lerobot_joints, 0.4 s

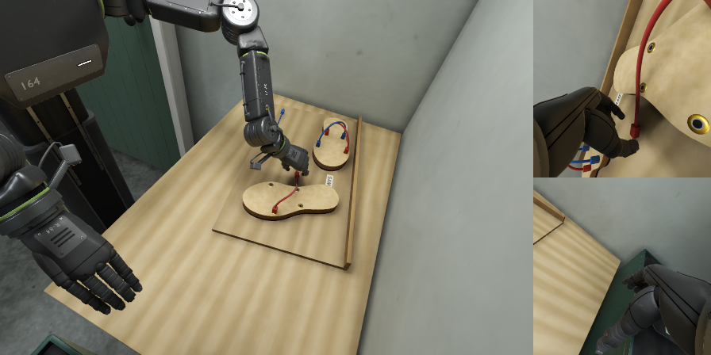R joints 91 62 -94 119 -124 69 -115, 522 -224 247, 0 0 -100, 100 0 0, 81, tips 13 -10 103, 18 89 104, 3 90 105, -11 90 102, -24 88 86. L joints 84 34 -125 82 39 -63 79, 593 294 50, -8 43 -90, -98 -18 0, 23, tips 13 -15 105, 12 -64 105, 5 -36 63, -8 -34 56, -18 -33 50. Torso joints 778. Base. Camera 774 -258 638, -30 60 -74, 85 52 7
{"right_j1.pos": 91.2, "right_j2.pos": 61.6, "right_j3.pos": -94.1, "right_j4.pos": 119.1, "right_j5.pos": -124.1, "right_j6.pos": 68.6, "right_j7.pos": -115.3, "right_grip.pos": 100, "right_thumb_x.pos": 12.6, "right_thumb_y.pos": -10.4, "right_thumb_z.pos": 103.3, "right_index_x.pos": 17.7, "right_index_y.pos": 89.0, "right_index_z.pos": 104.3, "right_middle_x.pos": 3.3, "right_middle_y.pos": 89.6, "right_middle_z.pos": 105.3, "right_ring_x.pos": -10.5, "right_ring_y.pos": 89.9, "right_ring_z.pos": 102.2, "right_little_x.pos": -23.7, "right_little_y.pos": 87.8, "right_little_z.pos": 85.8, "left_j1.pos": 84.5, "left_j2.pos": 34.4, "left_j3.pos": -125.0, "left_j4.pos": 81.6, "left_j5.pos": 39.3, "left_j6.pos": -62.9, "left_j7.pos": 79.1, "left_grip.pos": 28, "left_thumb_x.pos": 12.6, "left_thumb_y.pos": -14.6, "left_thumb_z.pos": 104.5, "left_index_x.pos": 12.5, "left_index_y.pos": -63.8, "left_index_z.pos": 104.9, "left_middle_x.pos": 5.4, "left_middle_y.pos": -36.2, "left_middle_z.pos": 62.7, "left_ring_x.pos": -8.5, "left_ring_y.pos": -33.9, "left_ring_z.pos": 55.8, "left_little_x.pos": -17.8, "left_little_y.pos": -33.2, "left_little_z.pos": 49.6, "t1.pos": 778.3, "forward.pos": 0.0, "left.pos": 0.0, "turn_left.pos": 0.0}

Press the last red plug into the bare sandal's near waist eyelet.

{"right_j1.pos": 91.2, "right_j2.pos": 61.7, "right_j3.pos": -94.1, "right_j4.pos": 119.3, "right_j5.pos": -124.1, "right_j6.pos": 68.7, "right_j7.pos": -115.1, "right_grip.pos": 100, "right_thumb_x.pos": 12.5, "right_thumb_y.pos": -10.3, "right_thumb_z.pos": 103.3, "right_index_x.pos": 17.8, "right_index_y.pos": 89.0, "right_index_z.pos": 104.3, "right_middle_x.pos": 3.3, "right_middle_y.pos": 89.6, "right_middle_z.pos": 105.3, "right_ring_x.pos": -10.6, "right_ring_y.pos": 89.9, "right_ring_z.pos": 102.2, "right_little_x.pos": -23.7, "right_little_y.pos": 87.8, "right_little_z.pos": 85.8, "left_j1.pos": 77.3, "left_j2.pos": 22.3, "left_j3.pos": -121.9, "left_j4.pos": 60.4, "left_j5.pos": 49.3, "left_j6.pos": -75.2, "left_j7.pos": 79.7, "left_grip.pos": 28, "left_thumb_x.pos": 12.8, "left_thumb_y.pos": -14.6, "left_thumb_z.pos": 104.6, "left_index_x.pos": 12.6, "left_index_y.pos": -64.2, "left_index_z.pos": 105.1, "left_middle_x.pos": 5.4, "left_middle_y.pos": -36.2, "left_middle_z.pos": 62.7, "left_ring_x.pos": -8.6, "left_ring_y.pos": -33.4, "left_ring_z.pos": 55.6, "left_little_x.pos": -17.6, "left_little_y.pos": -33.3, "left_little_z.pos": 49.7, "t1.pos": 778.3, "forward.pos": 0.0, "left.pos": 0.0, "turn_left.pos": 0.0}
